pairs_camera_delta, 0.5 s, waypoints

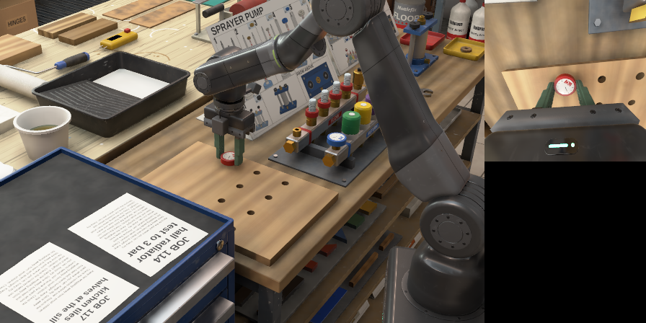R -30 -13 1560, -1 85 52, 82 31 -49, 42. Base. Camera 846, 0 -85 -53

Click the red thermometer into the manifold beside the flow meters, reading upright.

position x=+47 y=-58 z=-20 rotation rx=-0.1 ry=+12.4 rz=+7.7 grip=-10
